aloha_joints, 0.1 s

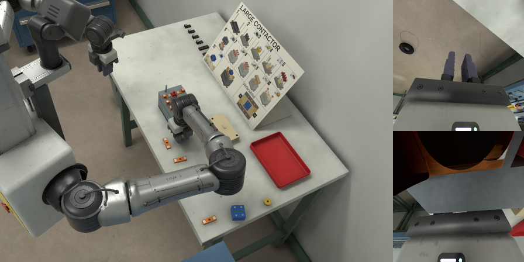R joints 91 32 -106 103 88 -75 -4, 506 -124 22, -1 0 -100, 96 -27 -1, 26. L joints 114 48 -109 122 103 -81 72, 430 198 175, 0 0 -100, 2 -100 0, 18. Torso joints 229. Base. Camera -124 -655 1188, 48 35 -81, 69 -72 9
[1.993, 0.834, -1.899, 2.128, 1.806, -1.420, 1.253, 0.19, 1.584, 0.565, -1.850, 1.790, 1.528, -1.305, -0.073, 0.28, 0.229, 0.000, 0.000, 0.000]

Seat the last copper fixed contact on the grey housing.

[1.993, 0.834, -1.898, 2.127, 1.806, -1.419, 1.253, 0.19, 1.577, 0.564, -1.853, 1.787, 1.520, -1.299, -0.072, 0.28, 0.229, 0.000, 0.000, 0.000]
